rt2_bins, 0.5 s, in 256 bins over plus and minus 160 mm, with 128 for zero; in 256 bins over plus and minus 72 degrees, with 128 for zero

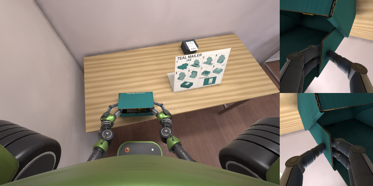R 414 -94 914, 81 52 -27, -48 85 20, 0, tips 0 -8 144, 12 7 146, -12 8 146. L 404 145 915, 85 -46 -26, 42 89 -20, 0, tips 0 8 144, 12 -8 146, -12 -9 146. Base. Head 0 64. Camera 92 0 1747, 44 0 -90, 0 -100 0

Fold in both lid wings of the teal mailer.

0 128 128 128 128 128 128 242 128 118 130 128 139 132 128 137 131 128 128 128 128 128 128 242 128 138 131 128 116 132 128 117 132 128 128 128 128 128
